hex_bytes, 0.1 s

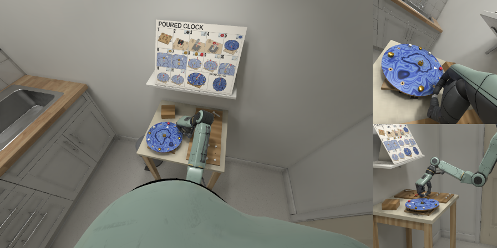R -13 771 513, 1 100 -1, -74 1 68, 2, tips 22 39 129, 25 66 131, 8 53 79, -13 50 71. Base. Head -17 53. Camera 822, 0 80 61, 100 0 0

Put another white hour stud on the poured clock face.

86094C7F9800800800FFF7FF8177F68017E58028008008008008007F3800800800800800
